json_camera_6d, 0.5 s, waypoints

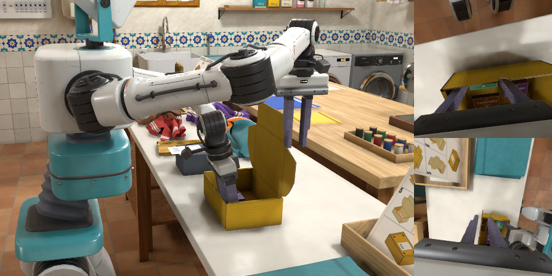R 215 9 1114, -1 96 29, -97 6 -23, 28. L 67 200 1266, 20 92 34, -25 -28 93, 93. Base. Camera 578, 1 -96 -29
{"right": {"position": [0.215, 0.009, 1.114], "rotation": [0.241, 0.283, -0.928, -0.970, 0.062, -0.233], "gripper": 0.028}, "left": {"position": [0.067, 0.200, 1.266], "rotation": [-0.949, 0.267, -0.169, -0.246, -0.285, 0.927], "gripper": 0.093}, "base": [0.000, 0.000, 0.000]}

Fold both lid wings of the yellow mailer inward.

{"right": {"position": [0.214, 0.009, 1.114], "rotation": [0.241, 0.283, -0.928, -0.970, 0.062, -0.233], "gripper": 0.028}, "left": {"position": [0.066, 0.144, 1.248], "rotation": [-0.949, 0.267, -0.170, -0.246, -0.285, 0.926], "gripper": 0.093}, "base": [0.000, 0.000, 0.000]}
